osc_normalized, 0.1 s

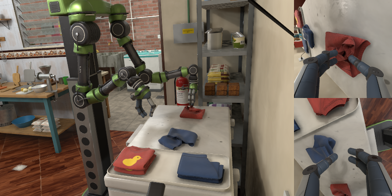R 404 -266 152, 14 -2 -99, -95 26 -14, 25, tips 0 -22 145, 12 20 147, -12 20 146. L 571 181 58, -2 -69 -73, 6 73 -69, 26, tips 0 22 145, 12 -21 146, -12 -21 147. Base. Camera 790 -1316 598, -32 90 -30, 95 31 -9

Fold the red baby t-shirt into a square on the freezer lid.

[0.000, 0.000, 0.000, 0.000, 0.000, 0.000, 0.62, 0.000, 0.000, 0.000, 0.000, 0.000, 0.000, 0.000, 0.000, 0.000, 0.001, 0.008, 0.020, 0.033, -0.004, -0.005, 0.59, 0.000, 0.000, 0.000, 0.000, 0.000, 0.000, 0.000, 0.000, 0.000, 0.000, 0.000, 0.000]
